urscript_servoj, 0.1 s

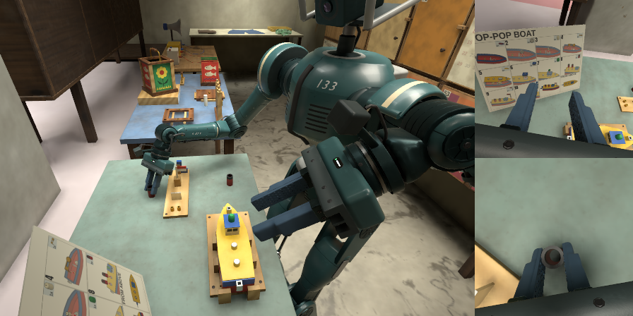R joints 17 31 -13 94 -139 75 -17, 524 -272 831, 42 24 -88, 51 -86 1, 23. L joints 89 97 -64 131 -85 54 13, 424 315 1205, 75 -35 -56, -42 -91 -1, 40. Torso joints 437. Base. Camera 556 514 1441, -36 -76 -54, -91 41 2
servoj([0.2943, 0.5330, -0.2328, 1.6421, -2.4187, 1.3148, -0.2941]) # right
rq_move(203) # right
servoj([1.5594, 1.6968, -1.1236, 2.2814, -1.4804, 0.9436, 0.2280]) # left
rq_move(162) # left
set_torso([0.437])
set_base([0.000, 0.000, 0.0000])

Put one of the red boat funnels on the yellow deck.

servoj([0.3312, 0.5407, -0.2317, 1.6765, -2.3944, 1.3783, -0.2946]) # right
rq_move(255) # right
servoj([1.5585, 1.6983, -1.1250, 2.2818, -1.4806, 0.9413, 0.2267]) # left
